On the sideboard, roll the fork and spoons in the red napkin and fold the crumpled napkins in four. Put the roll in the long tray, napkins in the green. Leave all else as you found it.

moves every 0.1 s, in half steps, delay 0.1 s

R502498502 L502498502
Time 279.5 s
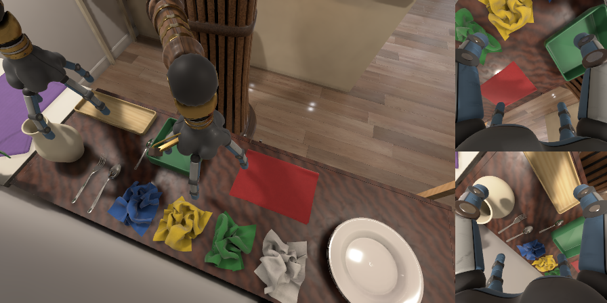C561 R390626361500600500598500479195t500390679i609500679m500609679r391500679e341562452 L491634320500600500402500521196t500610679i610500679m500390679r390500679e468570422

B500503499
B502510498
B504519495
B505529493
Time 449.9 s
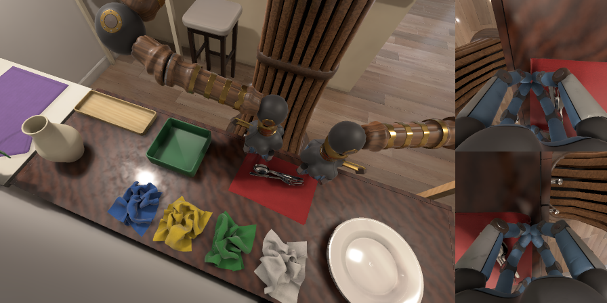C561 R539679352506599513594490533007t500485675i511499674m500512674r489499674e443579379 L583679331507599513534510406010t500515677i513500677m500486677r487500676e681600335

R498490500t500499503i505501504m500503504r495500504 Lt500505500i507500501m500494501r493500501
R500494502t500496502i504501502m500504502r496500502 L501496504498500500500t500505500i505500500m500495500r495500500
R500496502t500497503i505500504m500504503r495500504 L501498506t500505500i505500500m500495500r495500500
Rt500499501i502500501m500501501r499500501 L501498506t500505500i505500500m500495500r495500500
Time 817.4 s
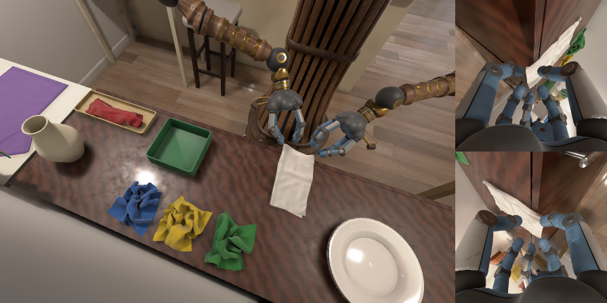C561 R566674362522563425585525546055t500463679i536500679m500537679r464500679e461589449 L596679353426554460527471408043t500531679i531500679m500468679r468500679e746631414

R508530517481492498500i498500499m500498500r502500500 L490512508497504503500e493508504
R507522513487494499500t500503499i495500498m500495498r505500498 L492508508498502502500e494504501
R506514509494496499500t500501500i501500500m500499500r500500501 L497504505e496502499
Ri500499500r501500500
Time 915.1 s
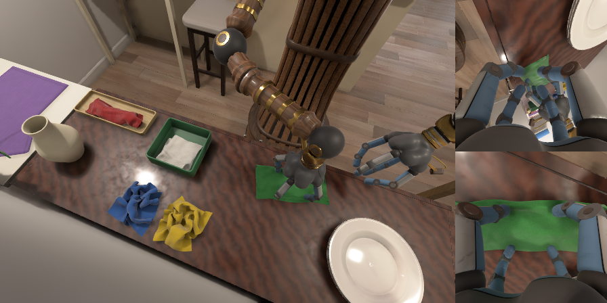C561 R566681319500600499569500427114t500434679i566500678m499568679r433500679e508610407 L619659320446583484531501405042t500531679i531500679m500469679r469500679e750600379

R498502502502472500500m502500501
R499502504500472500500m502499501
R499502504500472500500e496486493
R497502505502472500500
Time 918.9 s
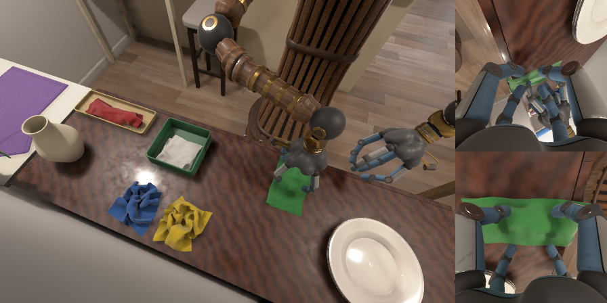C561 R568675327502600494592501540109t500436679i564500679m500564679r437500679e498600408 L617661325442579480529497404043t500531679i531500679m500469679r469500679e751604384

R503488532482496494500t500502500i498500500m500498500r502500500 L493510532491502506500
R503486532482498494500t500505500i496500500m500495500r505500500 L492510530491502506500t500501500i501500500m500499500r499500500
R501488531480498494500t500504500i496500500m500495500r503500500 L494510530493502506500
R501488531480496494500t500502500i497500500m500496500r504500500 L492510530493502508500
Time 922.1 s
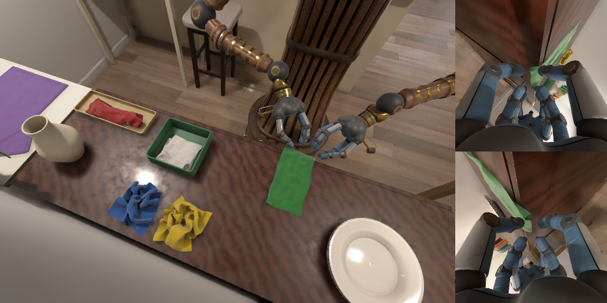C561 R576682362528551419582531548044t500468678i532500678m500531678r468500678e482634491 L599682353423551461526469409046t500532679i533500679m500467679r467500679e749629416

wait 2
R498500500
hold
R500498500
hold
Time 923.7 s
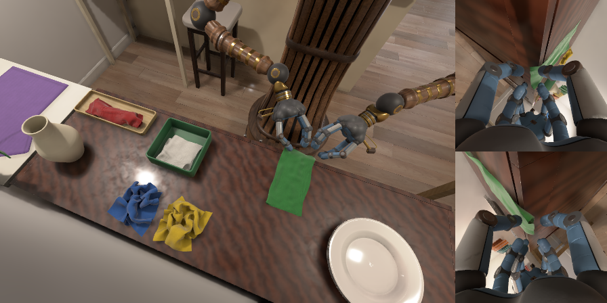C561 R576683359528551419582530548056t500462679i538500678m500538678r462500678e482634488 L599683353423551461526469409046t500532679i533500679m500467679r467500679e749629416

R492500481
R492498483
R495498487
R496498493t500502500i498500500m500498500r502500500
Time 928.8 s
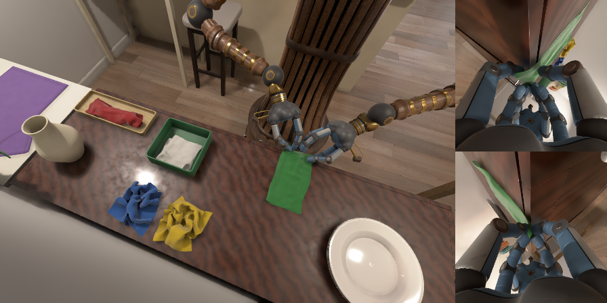C561 R571683356528551419582530548009t500485675i514500675m499513675r488499674e479631487 L585682350417546470520473406041t500531678i530500677m500471678r471500678e742629401

L502496502t500497501i498500501m500502501r502500501
L502496502t500496501i496500501m500504501r504500501
L505498503t500495500i495500500m500504500r504500500
L507500503t500495500i495500500m500505500r505500500
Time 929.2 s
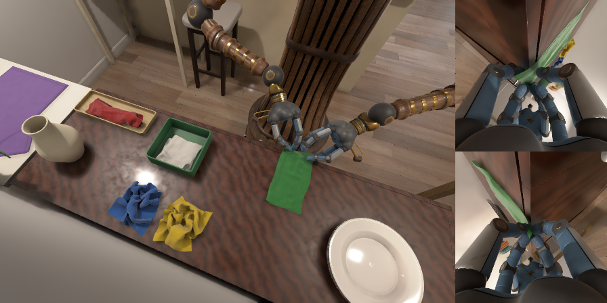C561 R571683356528551419582530548009t500485675i514500675m499513675r488499674e479631487 L586682350417546470520474406033t500526679i527500679m500474679r474500679e742629401

L509500502t500497500i497500500m500502500r502500500
L511502504t500497499i495500498m500505498r505500498
Lt500498500i498500500m500502500r502500500
Lt500498499i497500499m500503499r503500499
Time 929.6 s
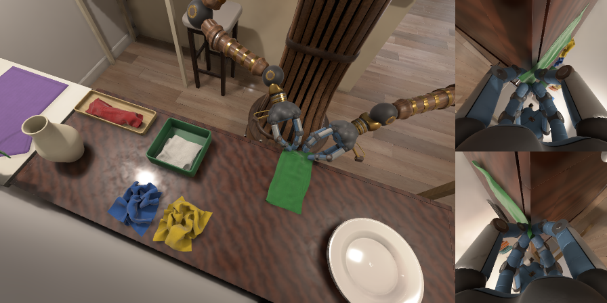C561 R571683356528551419582530548009t500485675i514500675m499513675r488499674e479631487 L587683350417546470520474406024t500522679i522500678m500478678r478500678e743628401

Lt500495498i494500497m500506497r506500497
Lt500499500i499500500m500501500r501500500
Lt500497499i497500499m500504499r504500499
Lt500496498i494500497m500506497r506500497
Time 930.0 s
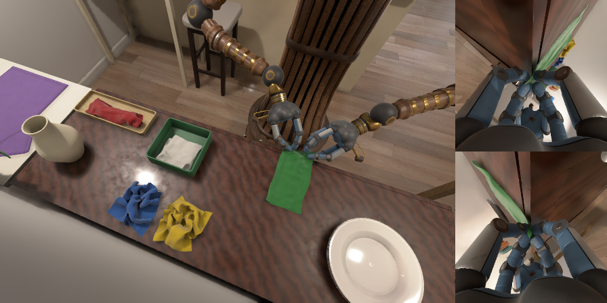C561 R571683356528551419582530548009t500485675i514500675m499513675r488499674e479631487 L587683350417546470520474406018t500519678i519500677m500482677r482500677e743628401

Lt500494497i492500496m500508496r508500496
Lt500498499i496500498m500503498r503500498
Lt500498499i496500498m500504498r503500498
Lt500498499r503500499
Li495500498
Lm500504498r503500499
Lt500497499
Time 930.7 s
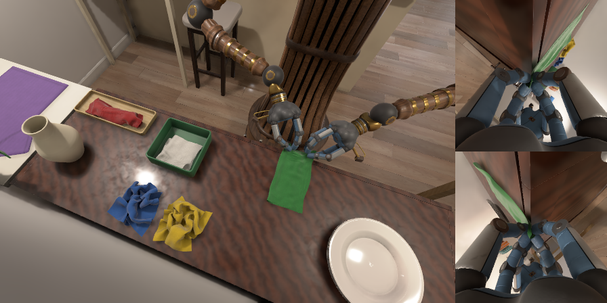C561 R571683356528551419582530548009t500485675i514500675m499513675r488499674e479631487 L587683350417546470520474406008t500514676i514500675m500487675r489500674e743628401

hold
Lm500505498
Lr503500499
Li495500498
R498498500 L500496500
R498494500504500499500 L500494498504500499500t500496498i494500497
R497488497508500498500e487486478 L499488496507500496500r503499498
R496482493511500495500e482478467 L496482493511500493500m501505497
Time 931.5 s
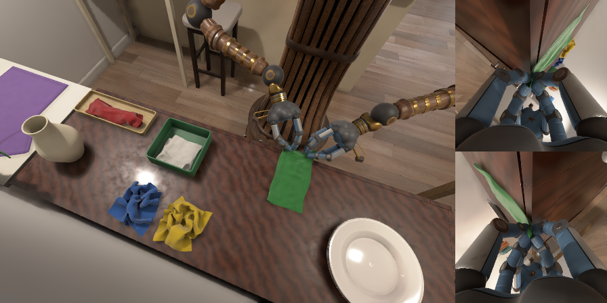C561 R571682356529553420582529549009t500485675i514500675m499513675r488500674e478630486 L587682350417548470520475405008t500514676i513500676m499487675r489501675e743627400

R496476491515502495500e473464453 L496476491514498491500e492474455
R495472489519502494500e468454440 L495472489516498490500r503500498e491470449
R495472487521500493500e470450437 L495470487518498490500
R495470487521500493500e472446437 L495470485518498490500
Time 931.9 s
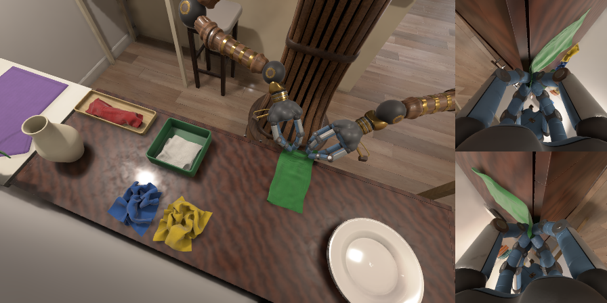C561 R570677353530561427584519551009t500485675i514500675m499513675r488499674e473623476 L586677347421556476520485403007t500514676i513500676m499487675r489500674e742621390

R493470487521502493500 L495472485518498488500
R493472485521500493500 L495472485518498488500
R492474483521500493500 L492472483520498487500
R492474481523502495500 L492474481520498487500
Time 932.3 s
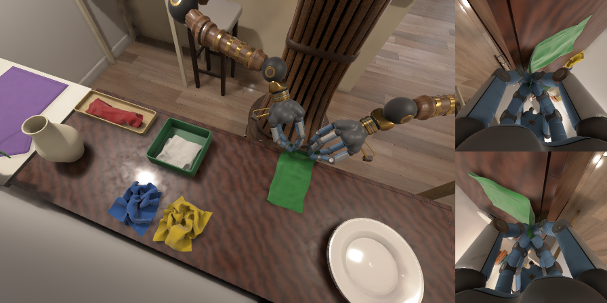C561 R568672351533570436585507552009t500485675i514500675m499513675r488499674e467610463 L585672344426565482520496402007t500514676i513500676m499487675r489501674e739611376

R489474480523500495500 L493476479520498487500
R491474479523500493500 L493476479522498487500
R489478480523500493500 L491476479521498485500
R489480480523500493500 L491478477519498485500
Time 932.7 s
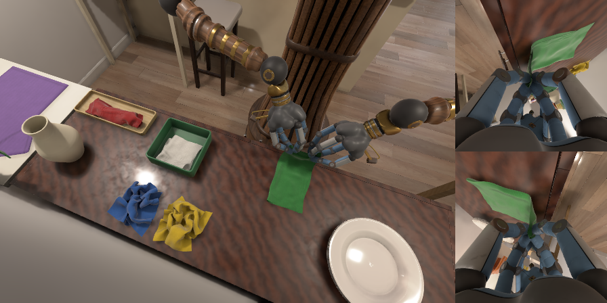C561 R567666346537579451586492551009t500485675i514500675m499513675r488499674e464596450 L583667339434575494523512403008t500514676i513500676m499487675r490500674e732597362

R488480476523500493500 L490480475520498487500
R486484474523500495500 L492482475520500487500
R486486474521500495500 L492486473517500486500
R488490474520500496500 L490488472515500486500
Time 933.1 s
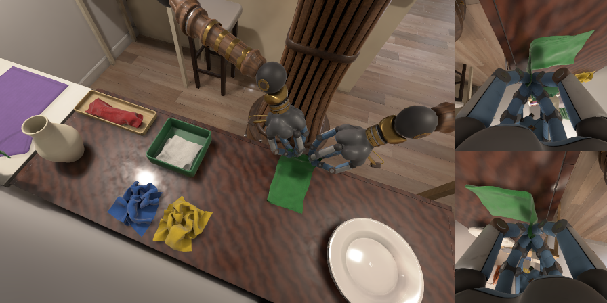C561 R564663340541585466585479548009t500485675i514500675m498513675r488499674e464583439 L581663334442582505526524406007t500514676i513500676m499487675r490500674e724586351

R486492474520500496500 L490490472516500488500
R486492474520500496500 L490490474518500488500
R486492474520500496500 L490492475516500488500
R489492478518500496500 L491492477514500489500
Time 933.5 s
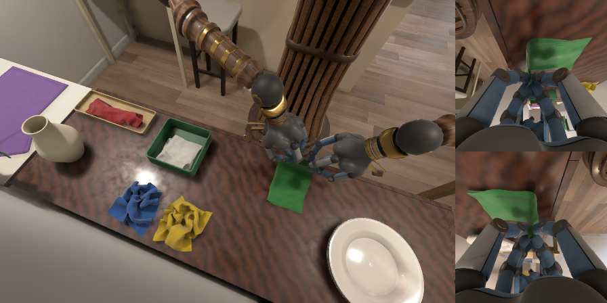C561 R562661334544587479584468544009t500485675i514500675m498514675r488499674e467579431 L579661328450585517529534410008t500514676i513500676m499487675r489500674e714582345

R493494485512500497500 L494492483510498492500
R494496493506500499500 L496494491505500495500
R498496498 L500496498502500498500
R498496502502500500500
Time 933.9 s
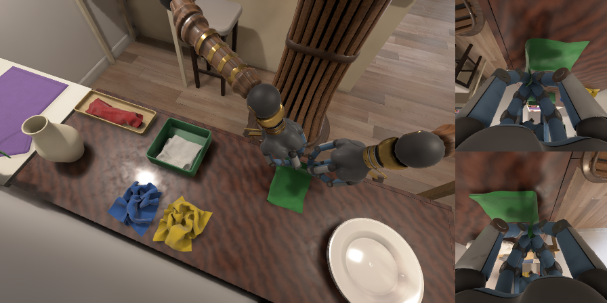C561 R560660331546588486583463541009t500485675i514500675m498514675r488499674e470579426 L578660324455586523531539413008t500514676i513500676m499487675r489500674e707580342

R498498502
hold
hold
L500500500
R498500500 L500500498502500500500
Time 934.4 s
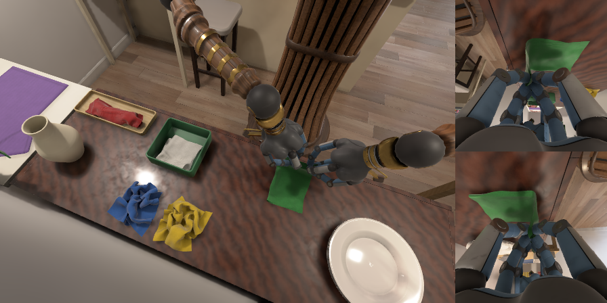C561 R560660331547588487583462541009t500485675i514500675m498514675r488499674e470579426 L578660324455586522531539413008t500514676i513500676m499487675r489500674e707580342

R497502497502500500500 L499502496503500497500
R493504489506500499500 L498504490503500497500
R490508484508498498500e518504478 L495506485505498497500
R492510481509496496500 L492510481509498496500
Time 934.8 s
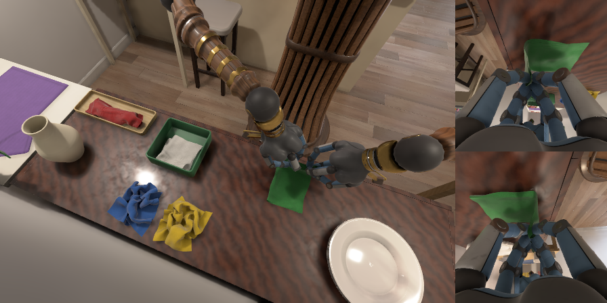C561 R560661330547588488583461540009t500485675i514500675m498514675r488499674e472580425 L577661323456586524532540414008t500514676i513500676m499487675r489500674e705581342

R491510477509498496500 L491510479511498495500
R488510476509498496500 L490510475511498493500e453506490
R488510476512498497500 L489510478509498494500e453502490
R489510478512498497500 L489510478509498494500e453506492
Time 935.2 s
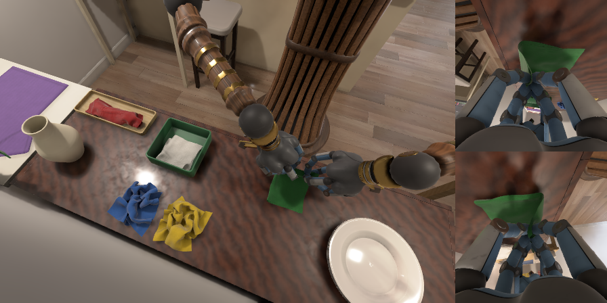C561 R558663324550586496581455538009t500485675i514500675m498514675r488499674e476582419 L575663318459586531535546418008t500514676i513500676m499487675r489501674e697582340

R489510478511498495500 L491512477511498495500e449510493
R489512478511498495500 L491512479511498495500
R489514478510498498500 L491512479509498494500
R489514478510498498500 L491514479509498494500
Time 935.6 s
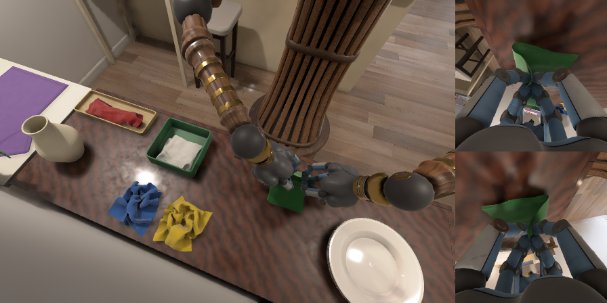C561 R555666319553584505578448535008t500485675i514500675m498514675r488499674e484584412 L573666313461584538538552423008t500514676i513500676m499487675r489501674e688584339

R489514480510498498500 L491516479509498496500
R492518481508498500500 L492520481507498496500
R492520481508498500500 L492520483507498494500
R492518481508496500500 L494518483507498494500
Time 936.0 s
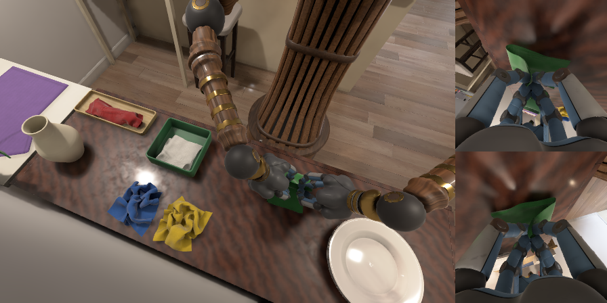C561 R553670315555583512577445533009t500485675i514500675m498514675r488499674e493586405 L571670309464583543540556427008t500514676i513500676m499487675r489500674e678586338

R492518483508496500500 L495518485507500496500
R493518485508498498500 L495516487505500497500
R493516487506500499500 L493514489505498497500
R494512491504498501500 L496510491503498497500
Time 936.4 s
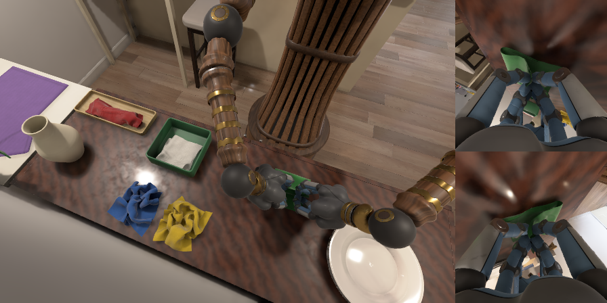C561 R551674310555581519575441530009t500485675i514500675m498514675r488499674e506588397 L569674305466581548543559431008t500514676i513500676m499487675r489500674e667589339

R497508495504498501500 L499508494502500498500
R500504498 L499504496502500498500
R498500502 L500502498
hold
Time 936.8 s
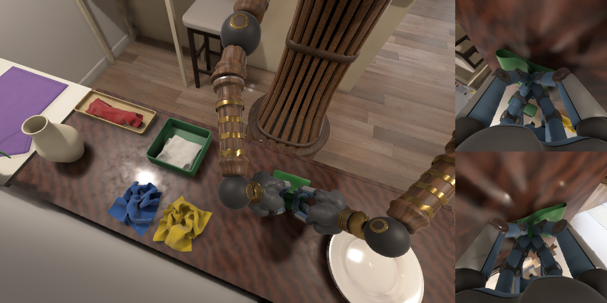C561 R550678307556580523574440528009t500485675i514500675m498514675r488499674e516589392 L568677302467580551544560434008t500514676i513500676m499487675r489501674e661590340

hold
hold
hold
R499496504498500500500t500501500i497500498m502498499r501501500 L502496502498500500500t500498499i496500498m501504498r501499500
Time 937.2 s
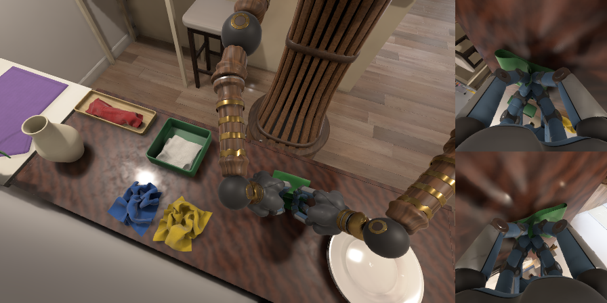C561 R550678307556580523575440529009t500485675i514500675m498514675r488499674e516589392 L568677302467580551545560434008t500514676i513500676m499487675r489501674e660590340

R499494504497500503500t500496501i503500500m502503501r495501502 L502494502494500501500t500503500i502500500m501498500r495499502
R497492505495500503500t500492503i509500503m502509503r489500504 L502494502492500502500t500509502i509500503m501491503r488500504
R499492506492500502500t500491503i510500504m501510504r488500505 L502494502495500503500t500510502i511501503m501489503r487500504
R499494506492500502500 L502494502495500503500e502494498
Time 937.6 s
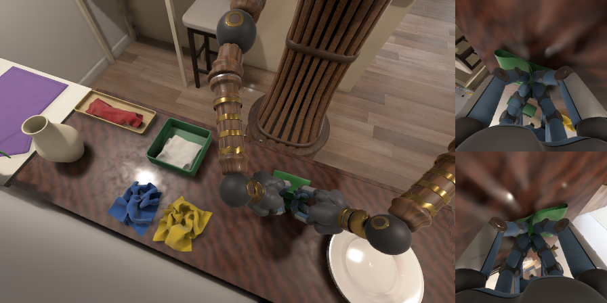C561 R550677307554581520576442530019t500480677i519500677m500519677r482500676e513588393 L568677302466581547544558432018t500520677i518499677m499482677r482500677e663589340

R499494504495500503500t500497501 L500494500495500503500t500503501
R498494502496500501500 L502494500494500501500
R498496500m500501500r499500500e514494491 L502498500
R498498498498500500500 L499498496498500500500
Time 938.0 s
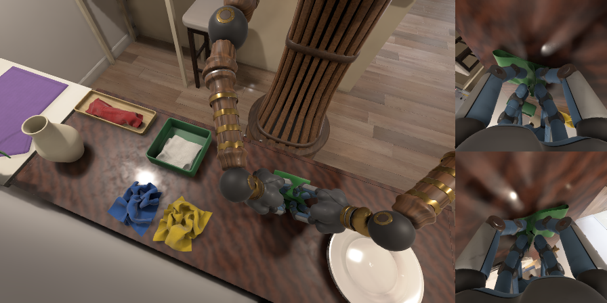C561 R549676307553583517576444533029t500476679i524500679m500524679r476500679e507588396 L569676301465583544543556429030t500525679i525500679m500475679r476500679e667588339

R496496493495500503500 L496498493497500503500
R494496491495500503500 L496498491495500503500
R492496492494500501500 L497498488493500504500
R492498490492500502500 L497498486492500502500
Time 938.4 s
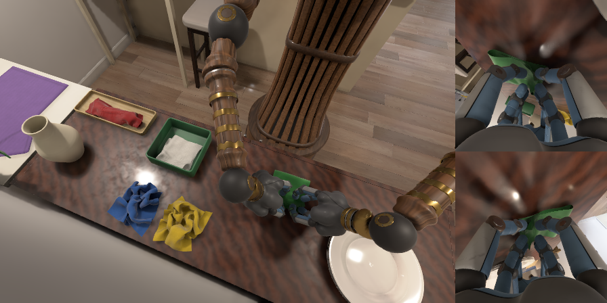C561 R548676304552584515577446534030t500476679i524500679m500525679r475500679e507586395 L568676298464583542542555428030t500525679i525500679m500475679r476500679e666588339

R492498490493500504500 L497498486494500501500
R492496490493500504500 L497496486495500503500
R492496492492500502500 L499496486493500504500
R492494492494500501500 L499494488492500502500
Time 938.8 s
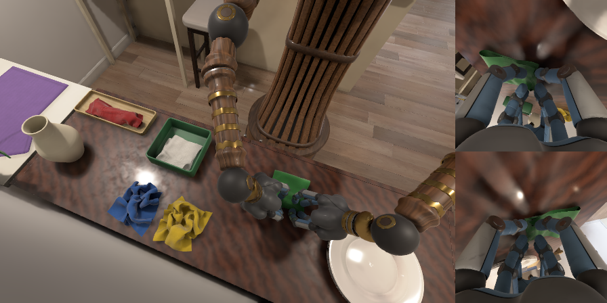C561 R546676301550586510578450537030t500476679i524500679m500525679r475500679e507586395 L567676294462584538541552425030t500525679i525500679m500475679r476500679e666588339

R492490493495500503500 L498490490492498502500
R493486495495500503500 L500486492495498503500
R494484499494500501500 L503482495497500503500
R496484501496500501500 L502480498496500501500
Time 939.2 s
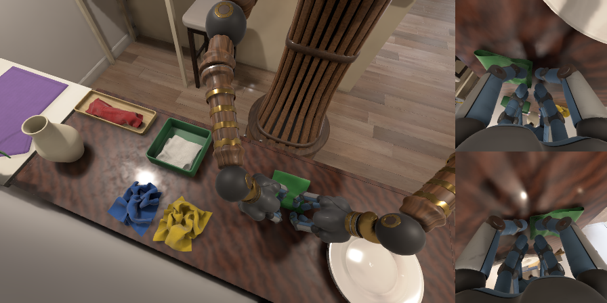C561 R544674299549587507579453539030t500476679i524500679m500525679r475500679e506585396 L567675292460585534540550423030t500525679i525500679m500475679r476500679e668587339

R494484501496500501500 L503482497496500501500e495488497
R496484501496500501500 L503484497496500501500
R497486503 L503486497
R498488502498500500500 L502490502498500500500
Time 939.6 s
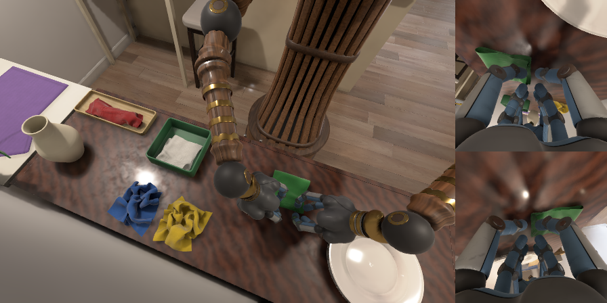C561 R543672298548587504579454541030t500476679i524500679m500525679r475500679e503583397 L567671290460586532540548422030t500525679i525500679m500475679r476500679e670584338

L500494502
L500496502
hold
hold
hold
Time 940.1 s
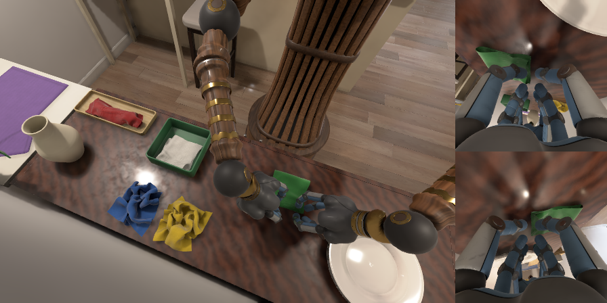C561 R542671298548588504579455541030t500476679i524500679m500525679r475500679e502583398 L567670290460586531540547421030t500525679i525500679m500475679r476500679e671584338

R501496504
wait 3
R506496509499502506500t500498500i502500500m500501500r499500500 L509490502498502498500
R515496511499502515500t500497500i503500500m500502500r497500500 L519482504493504497500
R522496516499500521500t500496500i504500500m500504500r496500500e499472494 L528474504489506496500
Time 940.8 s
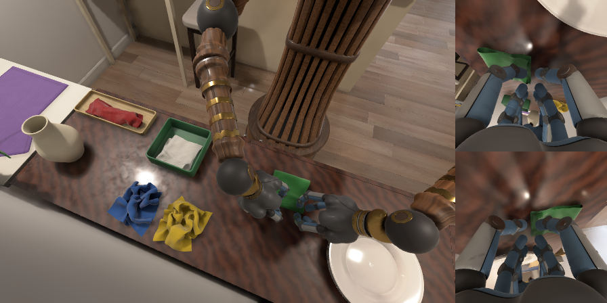C561 R543670299545589503581458540031t500474679i525500679m500525679r475500679e500582398 L568669290461587530540546420030t500525679i525500679m500475679r476500679e671583337

R529496518498500527500t500498500m500503500r497500500 L535470502488508494500
R531496520498502529500t500496500i505500500m500505500r495500500 L539468501488510494500
R531498520498502529500t500498500i503500500m500503500r497500500 L540470503487508495500i499500500m500501500r501500500e532470495
R529498518498500529500t500495500i506500500m500505500r495500500 L543476507487504497500t500499500e543474499
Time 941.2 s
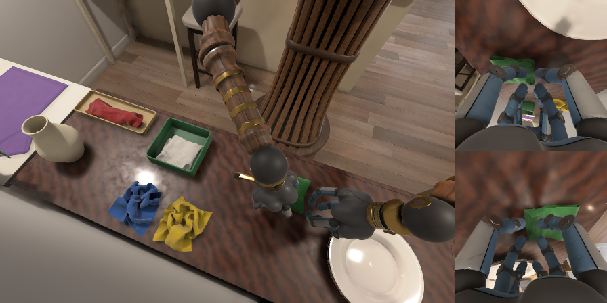C561 R548670302529596502588473540038t500471679i529500679m500529679r471500679e498574398 L575664290465590525536538415030t500525679i525500679m500475679r476500679e680578336

R529496518498500527500t500498500i503500500m500502500r498500500 L545480508487502497500r500499500e550476503
R529498518498502527500t500494500i506500500m500506500r494500500 L545482510485502499500t500497499i495500498m500505498r505500498
R528502516500502527500t500496500 L545484510485500499500t500499500i498500500m500502500r501500500
R525506513500500516500 L547486510487500499500t500498499i497500499m500503499r503500499
